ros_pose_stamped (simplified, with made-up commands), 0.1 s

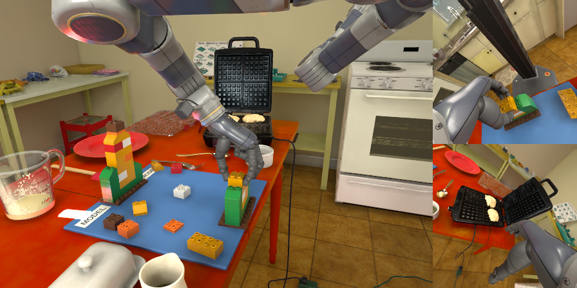R 398 -502 238, 0 0 -100, 100 -1 0, 96, tips 15 -12 123, 21 106 124, 4 106 125, -13 107 122, -28 104 102. L 338 85 108, 0 0 -100, 90 43 0, 28, tips 14 -23 124, 26 -65 126, 8 -67 125, -10 -43 56, -22 -42 51. Base. Camera -2 584 414, 58 -73 -35, -79 -62 -2
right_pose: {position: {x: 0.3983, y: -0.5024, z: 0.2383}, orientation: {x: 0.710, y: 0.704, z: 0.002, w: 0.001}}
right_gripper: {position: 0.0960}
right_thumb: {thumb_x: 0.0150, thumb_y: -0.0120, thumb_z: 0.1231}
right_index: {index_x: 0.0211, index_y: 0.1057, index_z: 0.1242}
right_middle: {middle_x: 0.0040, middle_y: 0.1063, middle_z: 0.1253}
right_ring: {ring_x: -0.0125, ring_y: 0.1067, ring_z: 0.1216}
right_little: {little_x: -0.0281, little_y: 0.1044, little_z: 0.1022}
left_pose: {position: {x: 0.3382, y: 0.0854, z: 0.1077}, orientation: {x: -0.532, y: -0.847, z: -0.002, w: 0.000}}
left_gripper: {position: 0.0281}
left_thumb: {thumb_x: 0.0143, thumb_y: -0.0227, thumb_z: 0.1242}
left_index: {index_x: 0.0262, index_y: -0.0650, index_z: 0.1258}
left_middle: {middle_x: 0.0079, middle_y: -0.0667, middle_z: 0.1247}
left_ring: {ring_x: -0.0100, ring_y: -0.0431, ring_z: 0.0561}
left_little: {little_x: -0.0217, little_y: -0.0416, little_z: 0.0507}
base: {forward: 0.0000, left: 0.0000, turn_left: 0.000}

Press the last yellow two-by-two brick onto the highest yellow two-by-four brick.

right_pose: {position: {x: 0.3981, y: -0.5023, z: 0.2385}, orientation: {x: 0.710, y: 0.704, z: 0.002, w: 0.001}}
right_thumb: {thumb_x: 0.0149, thumb_y: -0.0120, thumb_z: 0.1231}
left_pose: {position: {x: 0.3386, y: 0.0860, z: 0.1091}, orientation: {x: -0.538, y: -0.843, z: -0.001, w: 0.000}}
left_gripper: {position: 0.0319}
left_thumb: {thumb_x: 0.0132, thumb_y: -0.0208, thumb_z: 0.1237}
left_index: {index_x: 0.0266, index_y: -0.0674, index_z: 0.1251}
left_middle: {middle_x: 0.0079, middle_y: -0.0702, middle_z: 0.1242}
left_ring: {ring_x: -0.0102, ring_y: -0.0426, ring_z: 0.0557}
left_little: {little_x: -0.0214, little_y: -0.0416, little_z: 0.0507}
base: {forward: 0.0000, left: 0.0001, turn_left: 0.000}
